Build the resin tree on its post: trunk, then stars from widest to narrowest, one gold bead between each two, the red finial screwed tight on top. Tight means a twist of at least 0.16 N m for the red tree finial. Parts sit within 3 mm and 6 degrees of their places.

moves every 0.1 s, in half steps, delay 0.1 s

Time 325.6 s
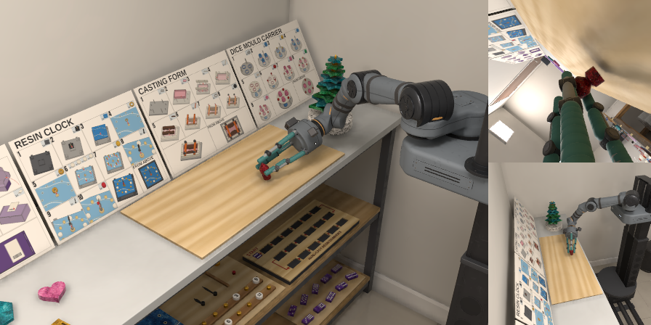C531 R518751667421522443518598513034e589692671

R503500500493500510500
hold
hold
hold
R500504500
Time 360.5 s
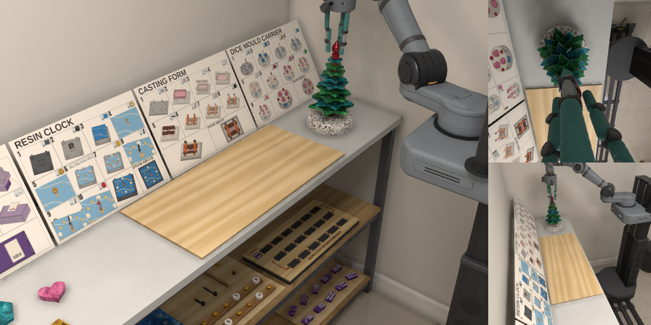C531 R582694764500600500598500520039e602624709

R500500500500398500500
R500500500500410500500
R500500500500446500500
R500500500500482500500
hold
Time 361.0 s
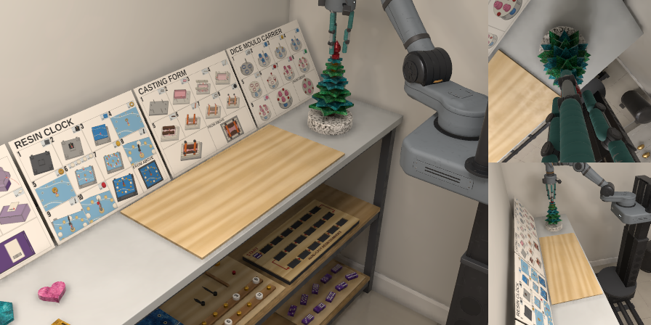C531 R582694764500600500567500574039e604623709

hold
hold
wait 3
R502500501500500500484
hold
hold
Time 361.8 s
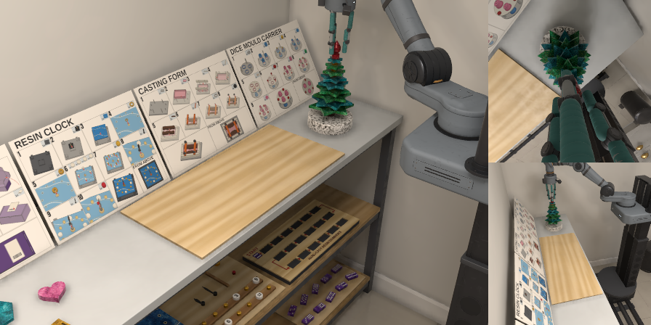C531 R582694764500600500567500574036e604623709

hold
hold
hold
hold
R500500500500500500490
R500500500500510500500
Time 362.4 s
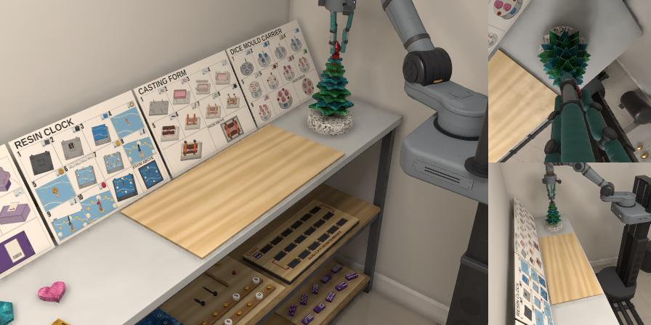C531 R582694764500600500567500574028e604623709

R500500500500548500500
R500500500500586500500
R500500500500602500500e486508495
R500500500500604500500
R500500500500606500500
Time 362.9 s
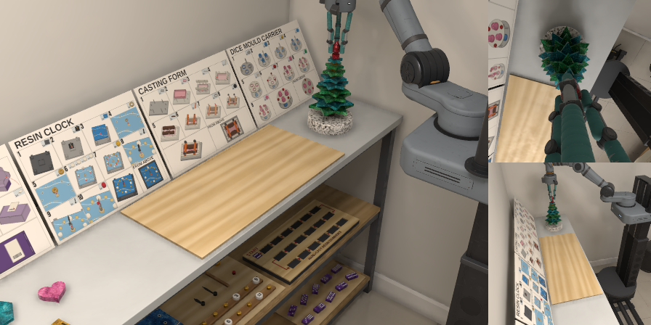C531 R582694764500600500598500519028e602624709

R500500500500604500500
R500500500500604500500
R500500500500606500500
R500500500500606500500
R500500500500604500500
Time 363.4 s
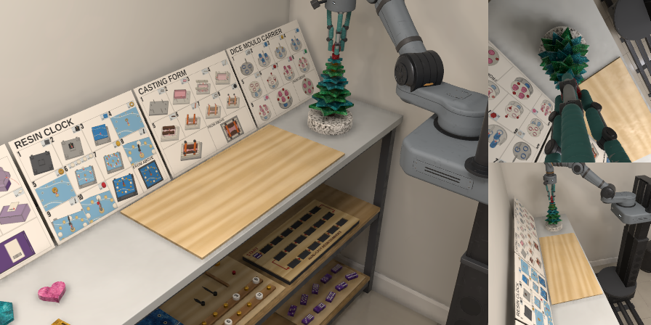C531 R582694764500600500570500429028e599627708

R500500500500604500500e490522500
R500500500500604500500
R500500500500606500500
R500500500500604500500
R501500498500604500500
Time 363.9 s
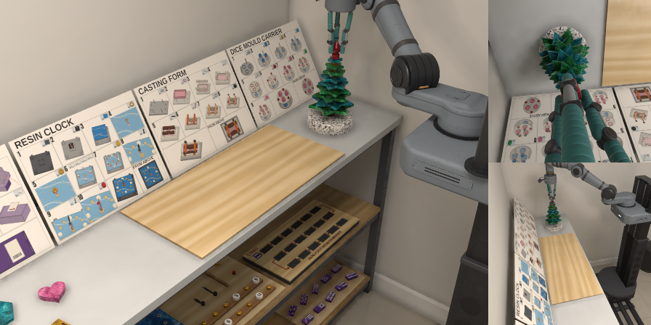C531 R582694764500600500479500402028e597632708

R503500500500606500500
R503500500498604499500e496528509
R503500500498598499500
R503498500500576500500
R503498500500556500500
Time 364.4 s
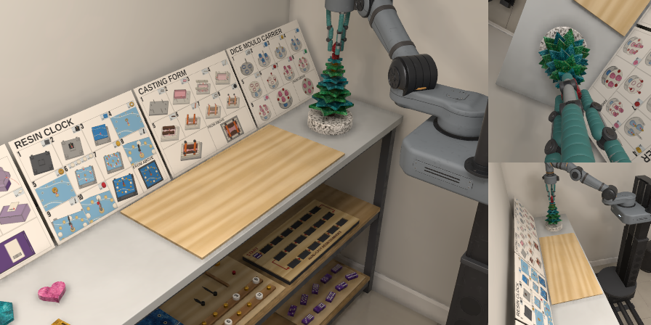C531 R582694764500600500408500460028e596638709

R503498500498546499500
R503498500500544500500
R503498500500544500500
R503498500498542499500
R503498500500526500500
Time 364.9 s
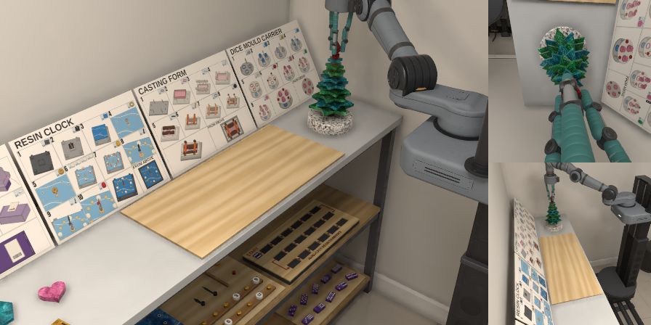C531 R581694764500600500400500501028e596641710

hold
R500500500500496500500
hold
hold
hold
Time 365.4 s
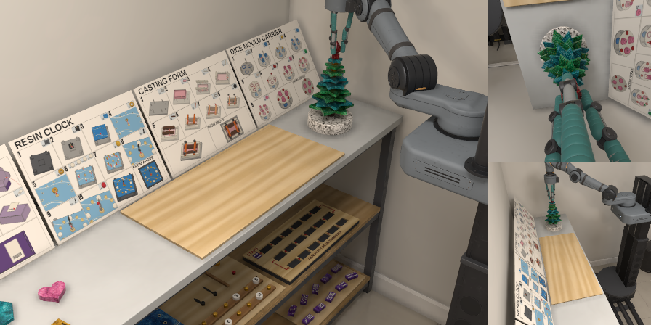C531 R581694764500600500400500506028e596641710

hold
R502500501500496500511
hold
hold
hold
R498500499
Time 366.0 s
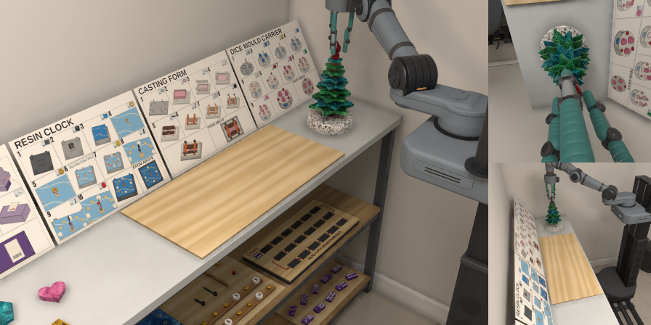C531 R582694764500600500400500505039e596641710

hold
R498500499500476500500
R500500500500434500500
R500500500500404500500
R500500500500396500500
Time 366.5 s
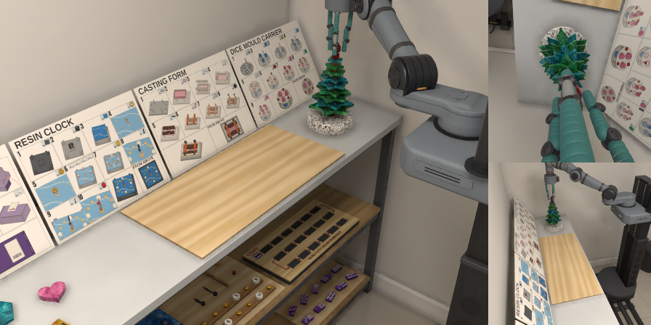C531 R582694764500600500407500463039e596638710

R500500500500394500500
R500500500502394501500
R500498500502420501500
R500498500500460500500
hold
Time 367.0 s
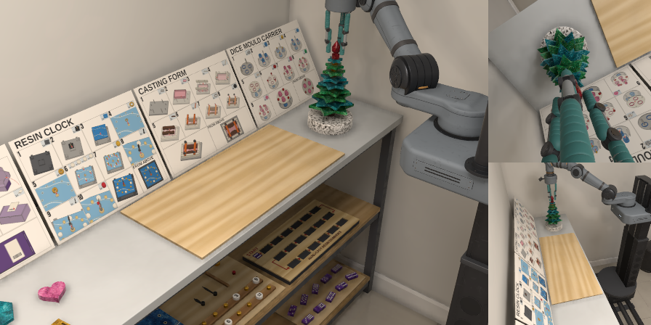C531 R582694764500600500459500409039e597632708

hold
hold
R500500497500500500484
hold
hold
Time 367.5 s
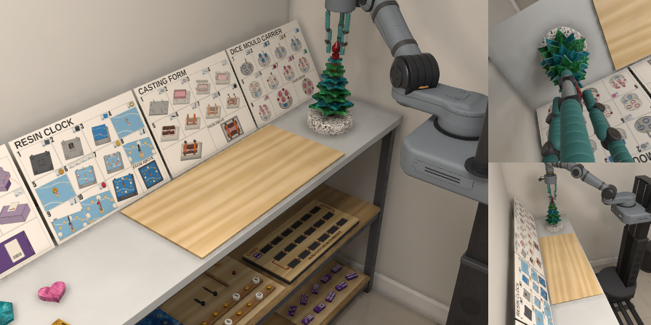C531 R582694764500600500460500408032e597632708

hold
hold
hold
hold
R499498502500502500490
R500498500500508500500
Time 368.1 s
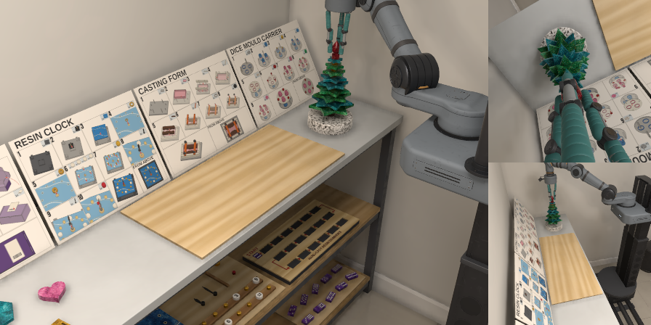C531 R582694764500600500460500408029e597632709

R500498500502518501500
R500498500502526501500
R500498500500530500500
R500498500498532499500
R500500500500532500500e496514502
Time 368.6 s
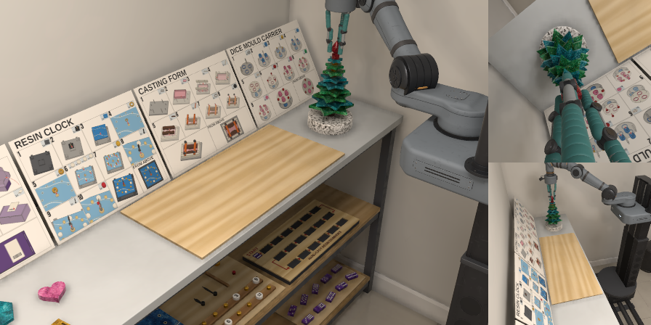C531 R582694764500600500444500417028e597633709

R500500500500532500500
R500500500500532500500
R500500500500524500500
R500500500500514500500
hold
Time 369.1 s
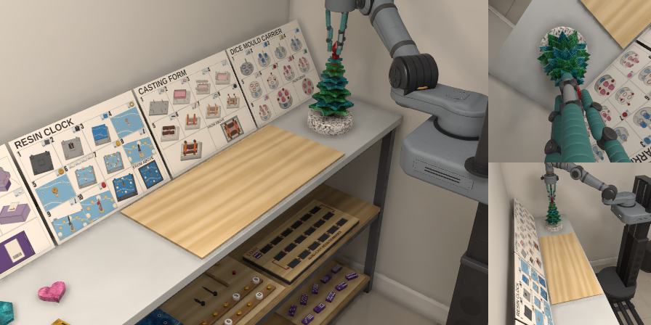C531 R582694764500600500427500432028e597635709

hold
R500500500500504500534
hold
hold
hold
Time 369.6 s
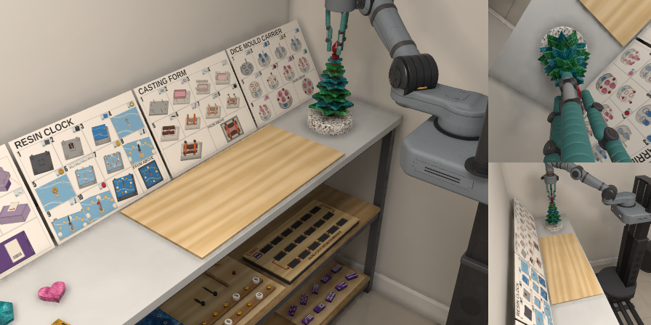C531 R582694764500600500426500433040e597635709

hold
hold
hold
hold
R501496498
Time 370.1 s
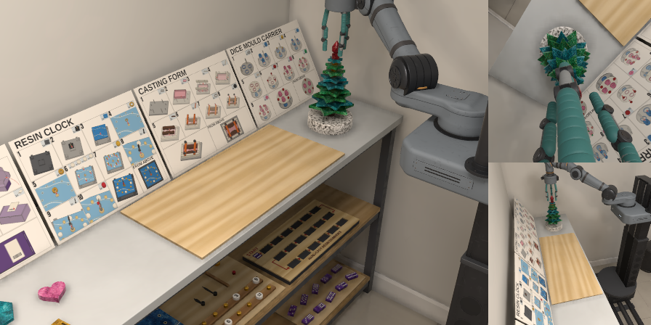C531 R582694764500600500425500434062e597636709

R504478495
R507458488
R517446468
R526442445
R533450425
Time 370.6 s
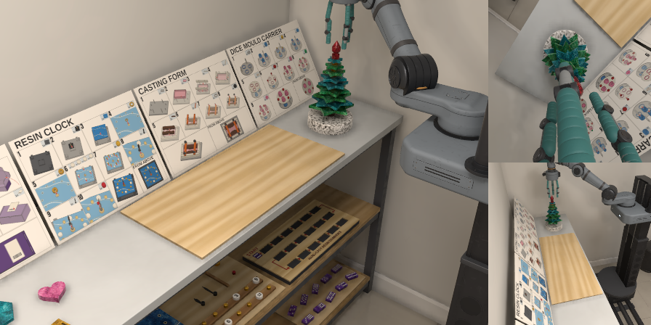C531 R585683758499600500425500434062e598626702

R538464416
R542476417
R540484423
R530492440
R520496460
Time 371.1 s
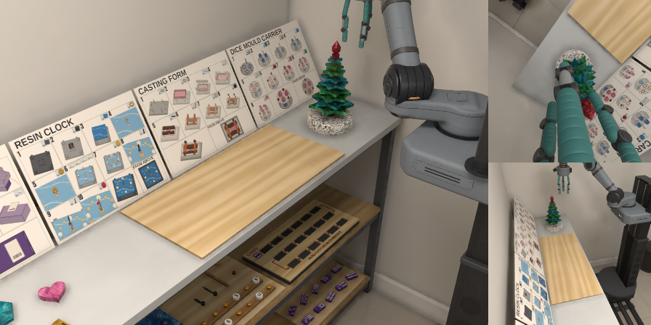C531 R595676737499600501425500434062e602615679

R510500480
hold
hold
hold
hold
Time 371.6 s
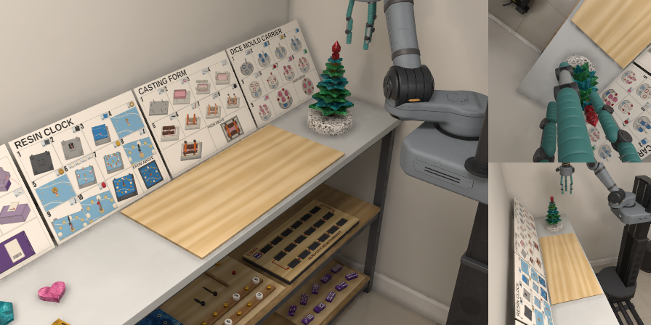C531 R596676735500600500425500433062e602614677

hold
hold
hold
hold
hold
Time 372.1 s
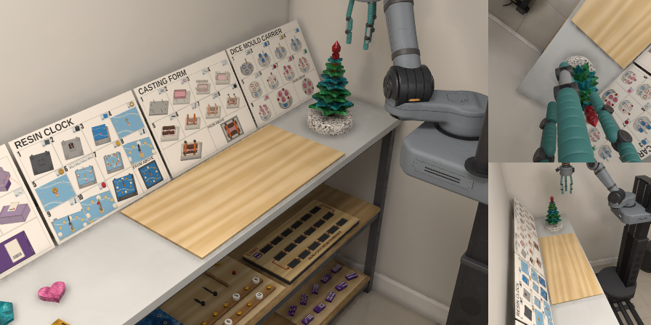C531 R596676735500600500425500433062e602614677

hold
hold
hold
hold
hold
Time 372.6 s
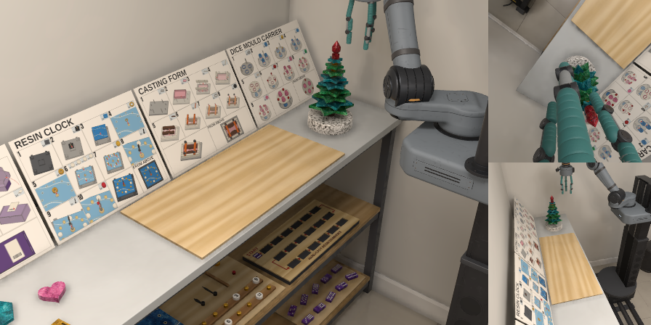C531 R596676735500600500425500433062e602614677

done
